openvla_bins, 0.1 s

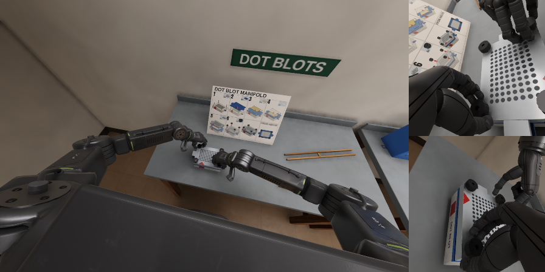R 75 150 705, 1 55 83, -77 -53 37, 32, tips 12 16 105, 20 61 106, 6 61 105, -8 34 52, -18 33 47. L -29 58 766, -2 56 83, -95 26 -19, 25, tips 15 -22 104, 20 -60 105, 5 -61 104, -8 -33 51, -18 -33 46. Base. Camera 748, 0 -55 -83

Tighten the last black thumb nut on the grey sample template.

128 128 128 128 107 96 53 128 128 128 128 128 128 128 128 128 128 128 128 128 128 128 128 127 128 128 106 95 60 128 127 128 128 129 128 128 130 128 128 128 128 128 128 128 128 128 128
